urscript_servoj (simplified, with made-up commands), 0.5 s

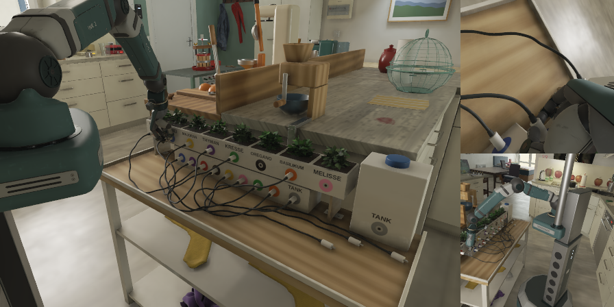R joints -58 64 70 34 -68, 411 512 101, 44 -35 -83, -41 74 -53, 0, tips 21 36 104, 19 58 107, 6 45 62. Torso joints 664. Base. Camera 143 -572 504, 41 83 -39, 90 -44 -1
servoj([-1.0100, 1.1253, 1.2284, 0.5882, -1.1942])
rq_move(254)
set_thumb([0.021, 0.036, 0.104])
set_index([0.019, 0.058, 0.107])
set_middle([0.006, 0.045, 0.062])
set_torso([0.664])
set_base([0.000, 0.000, 0.0000])

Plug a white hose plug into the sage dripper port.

servoj([-0.9953, 1.1939, 1.0707, 0.7286, -1.2562])
rq_move(255)
set_thumb([0.022, 0.060, 0.087])
set_index([0.025, 0.034, 0.088])
set_base([0.000, 0.000, -0.0001])
